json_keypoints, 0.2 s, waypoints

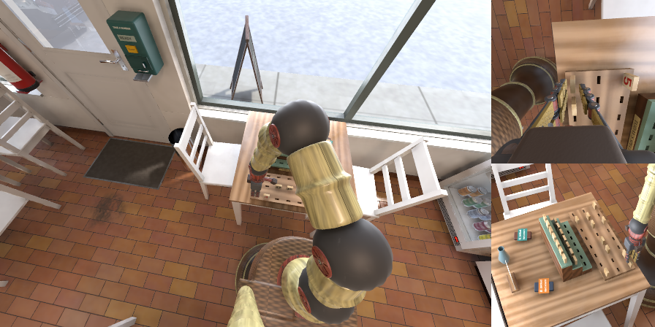R 417 215 822, -1 0 -100, 100 0 -1, 26. Base. Camera 42 206 1757, 50 9 -86, 18 -98 0
{"arm": {"points": [418.1, 215.5, 941.5, 393.9, 214.9, 821.8, 440.0, 215.0, 821.3]}, "base": [0.0, 0.0, 0.000]}

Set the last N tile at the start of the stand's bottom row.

{"arm": {"points": [418.5, 216.2, 928.2, 407.5, 215.7, 808.3, 427.6, 215.7, 808.2]}, "base": [-0.1, -0.1, 0.000]}
